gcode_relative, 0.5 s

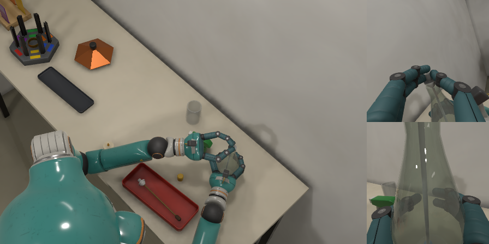R 577 217 98, 60 80 0, 80 -60 -1, 20, tips 0 -21 139, 12 16 139, -12 17 139. L 543 183 230, 92 -36 17, -26 -87 -42, 1, tips 0 12 146, 12 -3 144, -12 -9 147. Base. Camera 63 -516 1607, 22 50 -84, 94 -33 5

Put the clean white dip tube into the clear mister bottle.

T1 G91 G1 X0.0 Y0.0 Z0.0 A0.0 B0.0 C0.0 S5.6
T2 G91 G1 X0.7 Y0.1 Z-4.6 A0.0 B0.0 C0.0 S5.0
T2 M100 (thumb) 0.0 8.4 2.4
T2 M100 (index) 0.0 -2.1 -0.2
T2 M100 (middle) 0.0 -13.3 5.1
